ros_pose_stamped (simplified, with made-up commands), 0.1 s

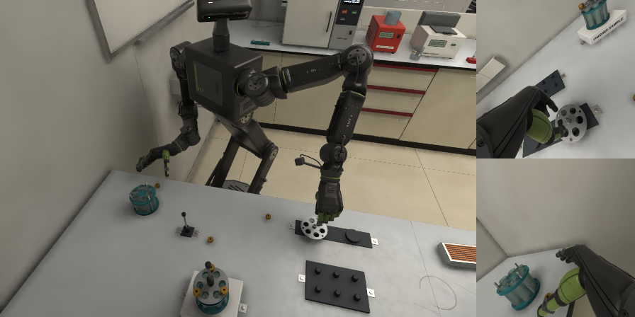R 413 -6 57, 80 48 -37, 56 -81 16, 96, tips 15 -12 123, 21 106 124, 4 106 125, -13 107 122, -28 104 102. L 164 599 79, 0 1 -100, -81 -59 -1, 17, tips 15 -25 124, 15 -70 125, 6 -43 74, -10 -40 66, -21 -39 60. Base. Camera 726 740 824, -54 -49 -69, -68 73 1
right_pose: {position: {x: 0.4126, y: -0.0058, z: 0.0568}, orientation: {x: -0.776, y: -0.289, z: -0.551, w: 0.104}}
right_gripper: {position: 0.0960}
right_thumb: {thumb_x: 0.0150, thumb_y: -0.0120, thumb_z: 0.1231}
right_index: {index_x: 0.0211, index_y: 0.1057, index_z: 0.1242}
right_middle: {middle_x: 0.0040, middle_y: 0.1063, middle_z: 0.1253}
right_ring: {ring_x: -0.0125, ring_y: 0.1067, ring_z: 0.1216}
right_little: {little_x: -0.0281, little_y: 0.1044, little_z: 0.1022}
left_pose: {position: {x: 0.1637, y: 0.5993, z: 0.0785}, orientation: {x: -0.892, y: 0.452, z: 0.000, w: 0.005}}
left_gripper: {position: 0.0171}
left_thumb: {thumb_x: 0.0147, thumb_y: -0.0245, thumb_z: 0.1242}
left_index: {index_x: 0.0150, index_y: -0.0698, index_z: 0.1252}
left_middle: {middle_x: 0.0064, middle_y: -0.0435, middle_z: 0.0741}
left_ring: {ring_x: -0.0101, ring_y: -0.0402, ring_z: 0.0659}
left_little: {little_x: -0.0211, little_y: -0.0389, little_z: 0.0596}
base: {forward: 0.0000, left: 0.0000, turn_left: 0.000}

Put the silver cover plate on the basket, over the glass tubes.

right_pose: {position: {x: 0.4123, y: -0.0059, z: 0.0569}, orientation: {x: -0.776, y: -0.289, z: -0.550, w: 0.104}}
left_pose: {position: {x: 0.1635, y: 0.5995, z: 0.0748}, orientation: {x: -0.892, y: 0.452, z: 0.001, w: 0.005}}
left_thumb: {thumb_x: 0.0148, thumb_y: -0.0243, thumb_z: 0.1243}
left_index: {index_x: 0.0149, index_y: -0.0691, index_z: 0.1252}
left_middle: {middle_x: 0.0063, middle_y: -0.0436, middle_z: 0.0741}
left_ring: {ring_x: -0.0101, ring_y: -0.0403, ring_z: 0.0652}
left_little: {little_x: -0.0212, little_y: -0.0393, little_z: 0.0594}
base: {forward: -0.0001, left: 0.0001, turn_left: 0.000}
